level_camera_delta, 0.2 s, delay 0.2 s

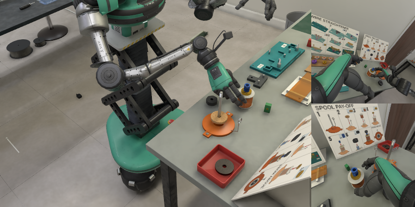R 247 723 834, 64 76 -1, -3 1 -100, 73, tips 15 4 124, 23 92 125, 6 92 125, -10 40 66, -21 39 59. L 323 534 1082, -57 49 -66, -74 4 67, 96, tips 15 12 123, 21 -106 124, 4 -106 125, -13 -107 122, -28 -104 102. Camera 779, -5 67 74, 100 7 0

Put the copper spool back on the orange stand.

R517519499500500500492t500502500i500496501m500495500r500500500l500500500 L500500500
